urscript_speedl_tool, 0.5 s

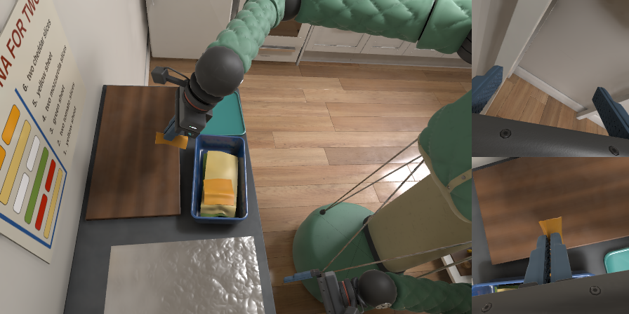R -71 547 409, -45 89 -4, -10 0 100, 4. L 277 824 99, -89 44 -12, -29 -34 90, 110. Camera 1559, 12 83 55, 99 -15 0

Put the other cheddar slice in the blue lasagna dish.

speedl(in_tool([-0.174, 0.010, -0.091, -0.06, -0.02, 0.10]), a=5) # right
rq_move(243) # right
speedl(in_tool([0.000, 0.001, 0.000, 0.00, 0.00, 0.00]), a=5) # left
rq_move(0) # left
